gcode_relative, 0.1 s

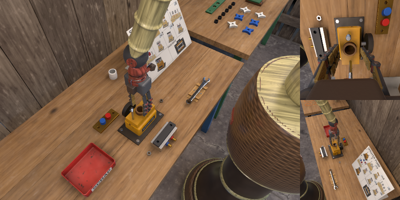R 559 -5 142, 0 0 -100, 94 -34 -1, 60. Camera 354 503 902, 18 -58 -80, -96 -29 0

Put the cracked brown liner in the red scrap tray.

G91 G1 X0.3 Y-0.3 Z-5.9
